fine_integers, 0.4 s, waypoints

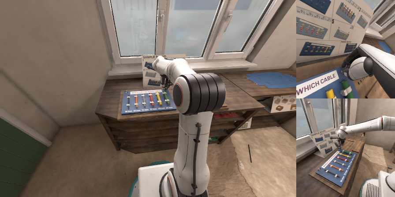R 712 -87 65, 0 1 -100, 66 -75 -1, 0, tips 22 61 175, 30 85 178, 7 76 175, -14 57 94, -30 56 85. Base. Head -7 42. Camera 24 146 578, 74 -9 -67, -12 -99 0
71247,-8686,6461,-29311,-11128,-31,0,2224,6116,17525,2985,8461,17791,679,7585,17498,-1380,5684,9406,-3029,5555,8469,0,0,0,-1220,7331

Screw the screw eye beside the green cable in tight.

71560,-9146,6568,-31433,-1477,27,0,2337,6881,17207,3041,8455,17793,633,6856,17120,-1387,5686,9413,-2946,5547,8426,-4,2,-1,-1219,7320
